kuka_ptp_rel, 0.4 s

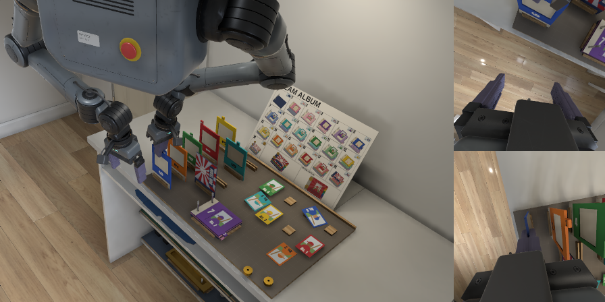R joints 51 8 -109 93 -52 -43 99, 255 67 133, 9 19 -98, 90 -43 0, 3. L joints 24 38 -114 124 12 -82 85, 93 84 165, 17 -3 -99, -22 -98 0, 94. Torso joints 718. Base. Camera -803 -502 1053, 76 24 -60, 36 -93 8

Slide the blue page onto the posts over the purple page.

R: PTP_REL {A1 1.27, A2 1.44, A3 3.35, A4 5.64, A5 -6.45, A6 -1.14, A7 5.15}
R: GRIP(0.3)
L: PTP_REL {A1 -0.01, A2 -0.06, A3 -0.01, A4 -0.02, A5 0.01, A6 -0.02, A7 0.02}
